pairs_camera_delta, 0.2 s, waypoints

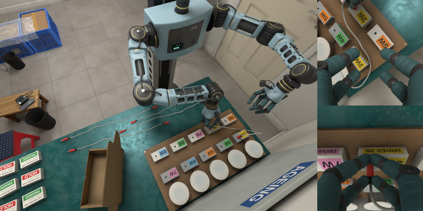R 275 100 806, 15 73 67, 90 -38 22, 0, tips 19 -5 131, 19 6 131, -19 9 131, -19 -8 132. L 459 5 717, -41 57 71, 22 -69 69, 27, tips 19 22 131, 19 -22 131, -19 -22 131, -19 22 131. Base. Camera 816, 2 -47 -88

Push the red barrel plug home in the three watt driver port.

R: position x=-1 y=+5 z=+11 rotation rx=+0.6 ry=-0.4 rz=+0.2 thumb thumb_x=+0 thumb_y=+9 thumb_z=-4 index index_x=+0 index_y=-14 index_z=-7 middle middle_x=+0 middle_y=-16 middle_z=-7 ring ring_x=+0 ring_y=+16 ring_z=-7 | L: position x=+0 y=+1 z=+0 grip=+1 thumb thumb_x=+0 thumb_y=+0 thumb_z=+0 index index_x=+0 index_y=-1 index_z=+1 middle middle_x=+0 middle_y=-1 middle_z=+0 ring ring_x=+0 ring_y=+0 ring_z=+0 | base forward=+0 left=+0 turn_left=+0.0
